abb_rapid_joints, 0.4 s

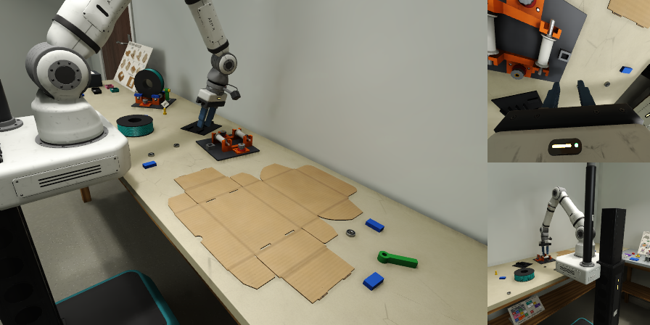R joints -2 37 115 13 44 61, 483 51 916, -26 15 -95, -91 -36 19, 35. Torso joints 571. Base. Camera -55 -822 1294, 57 68 -46, 78 -62 5
MoveAbsJ [-2.2,37.2,114.5,13.2,43.8,61.0], vmax, fine, tool0;
g_MoveTo 34.8;
Set_torso [571.4];
Set_base [0.0,0.0,0.0];

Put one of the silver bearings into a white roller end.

MoveAbsJ [-3.1,40.5,113.3,18.9,53.4,39.6], vmax, fine, tool0;
